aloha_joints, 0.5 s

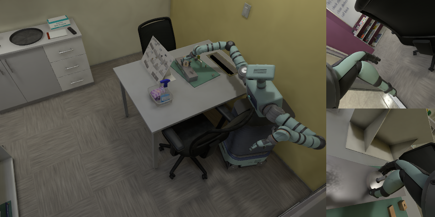R joints 90 111 -83 86 107 -50 38, 557 -598 83, -1 1 -100, 93 -38 -1, 49, tips 12 8 104, 20 70 105, 5 70 105. L joints -49 65 93 133 126 -87 39, 325 456 175, 0 0 -100, -100 0 0, 81, tips 13 10 103, 18 -89 104, 3 -89 105. Torso joints 85. Base. Camera 1088 1104 1440, -12 -65 -75, -99 16 2
[-0.862, 1.134, 1.626, 2.329, 2.207, -1.524, 0.678, 1.00, 0.013, 0.010, 0.103, 0.018, -0.089, 0.104, 0.003, -0.089, 0.105, 1.563, 1.929, -1.447, 1.501, 1.874, -0.879, 0.664, 0.61, 0.012, 0.008, 0.104, 0.020, 0.070, 0.105, 0.005, 0.070, 0.105, 0.085, 0.000, 0.000, 0.000]

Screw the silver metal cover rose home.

[-0.863, 1.134, 1.637, 2.328, 2.215, -1.527, 0.680, 1.00, 0.013, 0.010, 0.103, 0.018, -0.089, 0.104, 0.003, -0.089, 0.105, 1.774, 1.721, -1.555, 1.467, 1.712, -1.699, 2.175, 0.43, 0.014, 0.027, 0.102, 0.019, 0.060, 0.104, 0.005, 0.060, 0.103, 0.083, 0.000, 0.000, 0.000]
